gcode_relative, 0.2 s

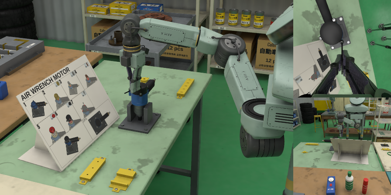R 715 -249 194, -2 0 -100, -92 40 1, 3. Base. Camera 225 1184 905, 26 -86 -45, -96 -29 -1

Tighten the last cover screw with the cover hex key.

G91 G1 X6.5 Y-3.5 Z-0.1 A0.1 B0.1 C-11.0 S0.2
